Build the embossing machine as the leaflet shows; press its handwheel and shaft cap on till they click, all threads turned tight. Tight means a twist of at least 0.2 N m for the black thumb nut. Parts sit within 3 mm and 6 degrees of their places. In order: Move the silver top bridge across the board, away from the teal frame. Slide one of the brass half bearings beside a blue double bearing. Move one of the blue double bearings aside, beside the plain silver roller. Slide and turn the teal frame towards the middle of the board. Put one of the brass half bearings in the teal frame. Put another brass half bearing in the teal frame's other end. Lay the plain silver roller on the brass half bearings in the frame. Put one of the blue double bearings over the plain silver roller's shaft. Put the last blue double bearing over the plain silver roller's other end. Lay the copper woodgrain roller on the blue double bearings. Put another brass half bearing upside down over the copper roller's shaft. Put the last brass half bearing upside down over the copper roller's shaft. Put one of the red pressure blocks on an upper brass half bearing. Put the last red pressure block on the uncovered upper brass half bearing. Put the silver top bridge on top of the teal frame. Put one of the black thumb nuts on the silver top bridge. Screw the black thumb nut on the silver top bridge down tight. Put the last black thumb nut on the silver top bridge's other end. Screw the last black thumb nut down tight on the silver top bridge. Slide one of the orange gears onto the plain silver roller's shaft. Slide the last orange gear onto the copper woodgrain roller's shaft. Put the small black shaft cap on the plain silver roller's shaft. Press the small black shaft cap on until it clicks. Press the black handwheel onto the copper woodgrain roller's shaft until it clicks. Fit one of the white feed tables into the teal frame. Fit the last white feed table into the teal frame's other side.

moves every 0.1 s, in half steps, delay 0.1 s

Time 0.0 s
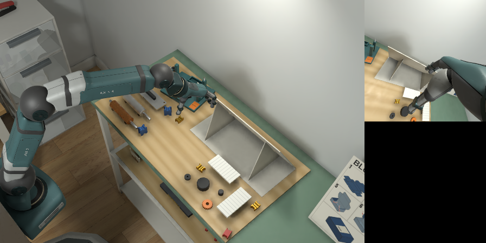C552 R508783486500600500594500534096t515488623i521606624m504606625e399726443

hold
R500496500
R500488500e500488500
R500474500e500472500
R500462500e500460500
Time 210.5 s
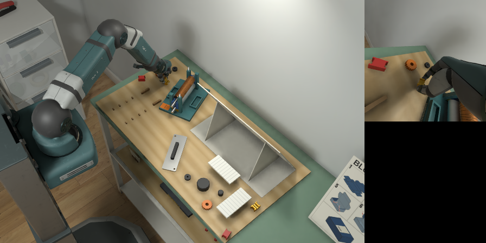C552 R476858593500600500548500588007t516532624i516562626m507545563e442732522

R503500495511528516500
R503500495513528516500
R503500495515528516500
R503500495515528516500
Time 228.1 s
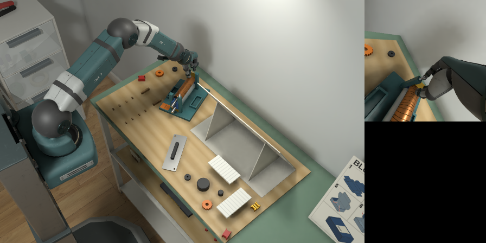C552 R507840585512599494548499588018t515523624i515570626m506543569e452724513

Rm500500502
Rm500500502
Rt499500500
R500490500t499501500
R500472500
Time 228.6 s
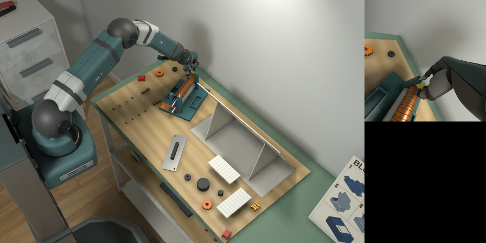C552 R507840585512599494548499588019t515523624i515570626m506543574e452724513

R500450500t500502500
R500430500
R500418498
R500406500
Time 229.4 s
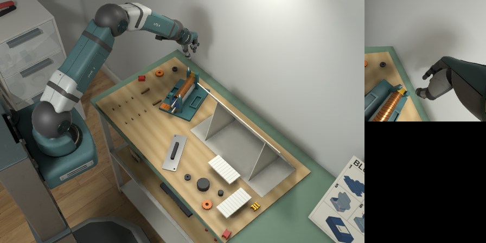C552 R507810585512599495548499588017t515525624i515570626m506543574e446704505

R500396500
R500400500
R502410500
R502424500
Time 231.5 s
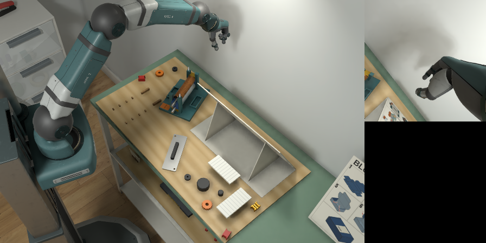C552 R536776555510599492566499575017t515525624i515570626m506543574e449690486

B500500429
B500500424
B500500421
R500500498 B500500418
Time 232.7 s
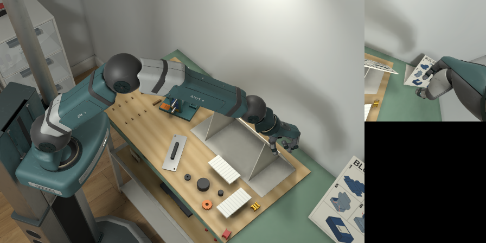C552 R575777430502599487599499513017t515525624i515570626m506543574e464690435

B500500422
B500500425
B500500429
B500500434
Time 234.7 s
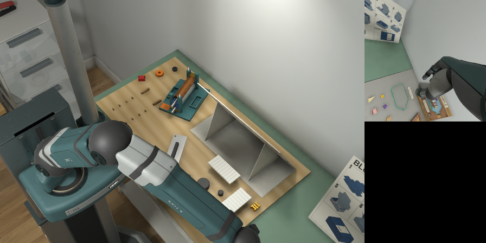C552 R559776324496599488593499462017t515525624i515570626m506543574e462690383

B562500500
B557500500
B548500500
B536500500
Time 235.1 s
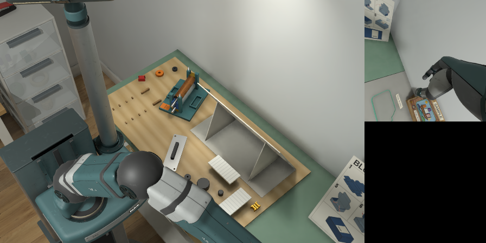C552 R576777304496599488593499462017t515525624i515570626m506543574e478690364

B523500500
hold
hold
hold
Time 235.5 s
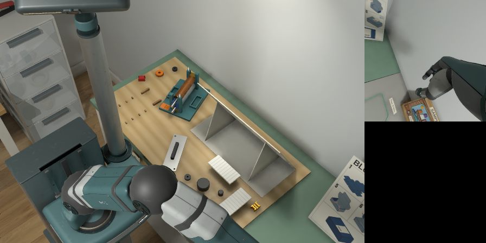C552 R581777298496599488593499462017t515525624i515570626m506543574e485690355

hold
hold
hold
hold
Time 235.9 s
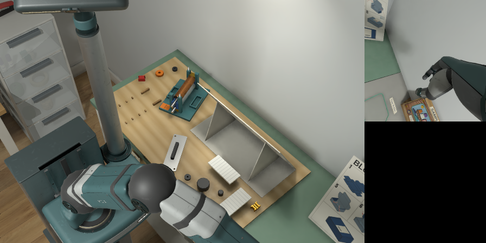C552 R580777298496599488593499462017t515525624i515570626m506543574e485690355

R499498506t500499500
R496500525500496502500t500493500i500506499
R494500550500490502500
R490500577498486502500
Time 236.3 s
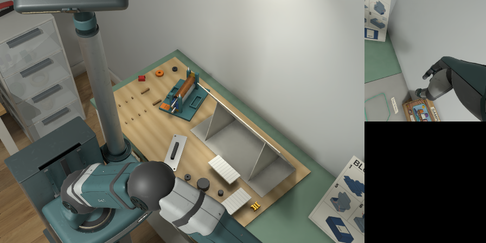C552 R580777302495599488593500464022t515521624i515572625m506543574e485689356

R487498595499484504500
R487500604499482504500
R487500608499480504500
R486500610499478506500
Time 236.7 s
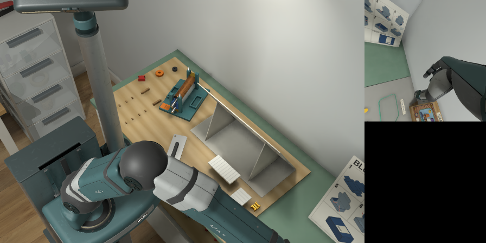C552 R577777321495599486597501476026t515518624i515575625m506543574e481683364

R486498612499478506500
R488500611499478506500
R488500611499476504500
R488500611499476504500
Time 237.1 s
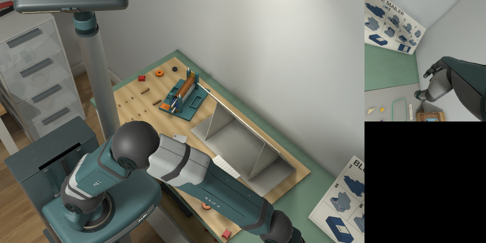C552 R575776344494598483600505493026t515518624i515575625m506543574e477678373

R487500614499476504500
R487500614499476506500
R486500612499476506500
R487500614499474504500
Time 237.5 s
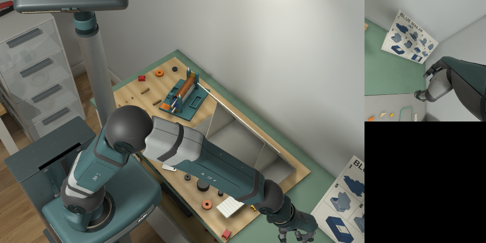C552 R572776366494598481599508511026t515518624i515575625m506543574e473675380

R488502611499474504500
R487512606499474504500
R488526599499476504500
R490546587498480502500
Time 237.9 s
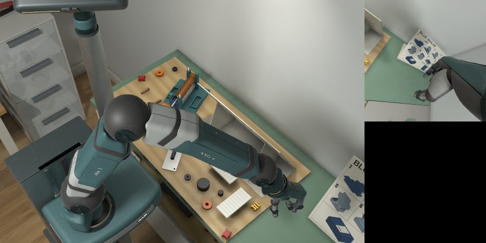C552 R569778388495597478595511529026t515518624i515575625m506543574e472674387

R490564577498482502500
R491580566500484502500
R492590560500486500500
R493594556500488500500
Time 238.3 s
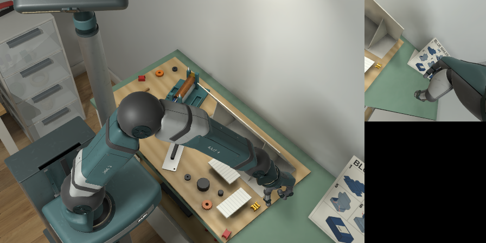C552 R567792403496597477590514540026t515518624i515575625m506543574e478677392

R493596556500488502500
R491596556498486502500
R491594554498486500500
R493594554500486500500
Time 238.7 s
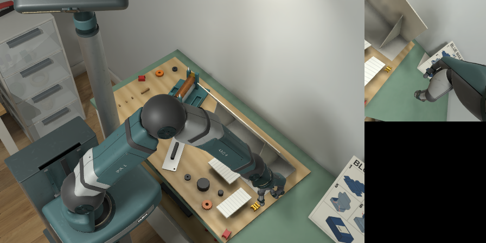C552 R566813414497597475586515549026t515518624i515575625m506543574e489686398

R493594554500488500500
R491596554498486500500
R491594554498486500500
R491590554500488500500
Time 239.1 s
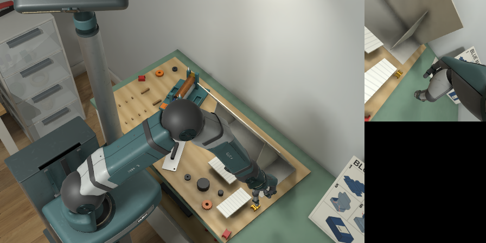C552 R565833425499596474580516557026t515518624i515575625m506543574e499699405

R492586550500488500500
R493574542500490500500
R493558534500492500500
R495532521500496500500
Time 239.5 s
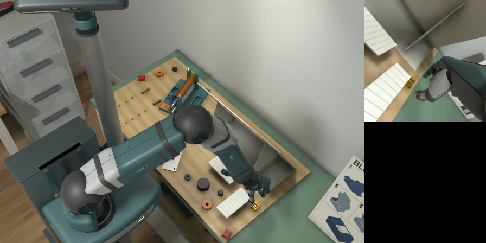C552 R564850434500596473576517563026t515518624i515575625m506543574e506713413

hold
hold
hold
hold
R500514498
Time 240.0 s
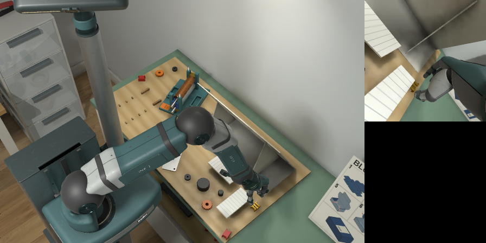C552 R563852436501596473575517564026t515518624i515575625m506543574e507717415

R499528494
R501536492
R501538494500502500500
R499532496
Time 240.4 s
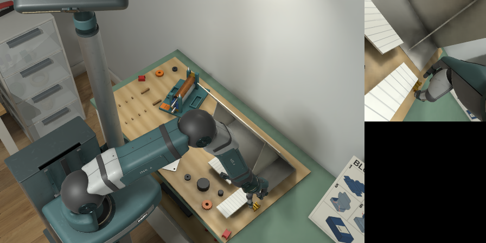C552 R563857435501596473575517564026t515518624i515575625m506543574e509721415

R499524496
R497514496
hold
Rt500506500i500496501
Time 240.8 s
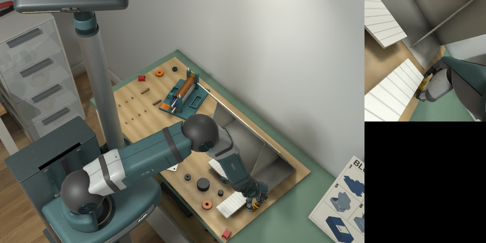C552 R563862434501596473576517563026t515518624i515575625m506543574e510725415

hold
hold
Rt500504500i500494500
Rt500504500i500493500
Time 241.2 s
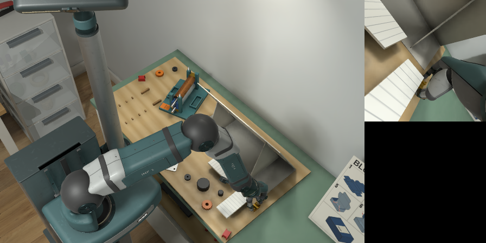C552 R564862434501596473576517563020t515523624i515574626m506543574e510725415

Rt500504500i500492499
Rt500504500i500491499
Rt500504500i501492499
Rt500504500i501494500
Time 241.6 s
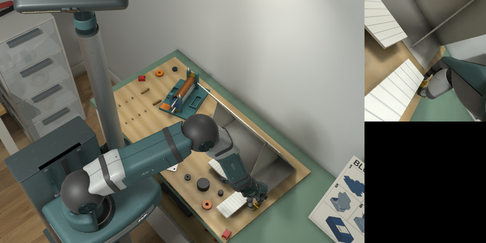C552 R563862434501596473576517563013t515527624i515568626m506543574e510725415

Rt500501499i500497499
Rt501507498i502492498m500500498
Rt501513496i502486496m500500497
Rt501515495i502485495m500500497
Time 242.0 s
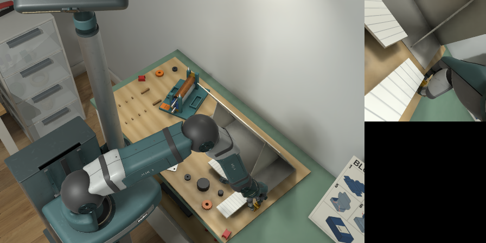C552 R563862434501596473576517563010t515529624i515565625m506543573e510725415

Rt501515496m500500497
Rt501510497i502490497m500500497
Rt501506499i501494499m500500497
Rm500500497
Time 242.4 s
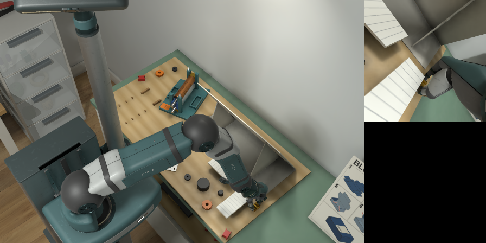C552 R563862434500596473576517563009t515529624i515564625m507543569e510725415

R500494500m500500497
R500482500m500500497
R500468500
R500456500m500501498
